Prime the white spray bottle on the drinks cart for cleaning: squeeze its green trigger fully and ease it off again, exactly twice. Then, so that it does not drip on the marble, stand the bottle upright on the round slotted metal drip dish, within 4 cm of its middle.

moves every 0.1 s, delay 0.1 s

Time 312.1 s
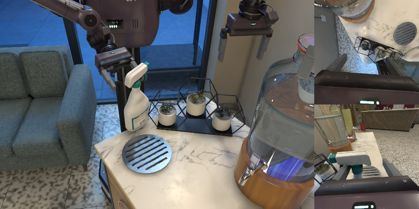C539 R477609409553535423418499443090e383533435 L561590415500600500401500488110e566515491

hold
hold
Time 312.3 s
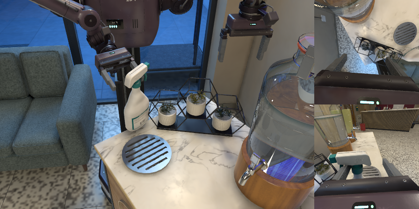C539 R477609409553534423418499443090e383533435 L561590415500600500401500488110e566515491

R499497503
R498497502
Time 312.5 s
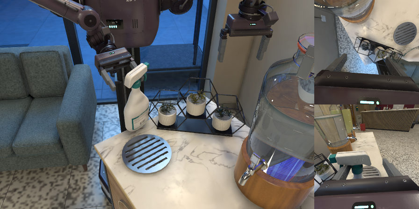C539 R477609409553534423418499443090e383533435 L561590415500600500401500488110e566515491

R497497500e491497506
R496497497e485500507
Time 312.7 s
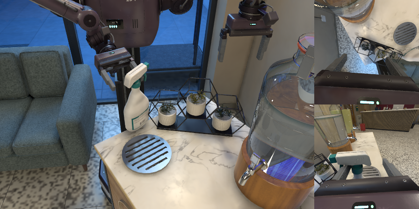C539 R476609408553534423418499443090e381532436 L561590415500600500401500488110e566515491

R495496494500500498500e485498508
R494496492e488495510
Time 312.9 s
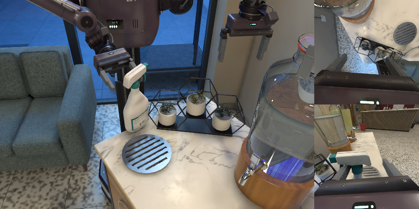C539 R475609407554534423418499443090e378532438 L561590415500600500401500488110e566515491

R495495489499500498500e489497508
R496494486498500497500e488501506
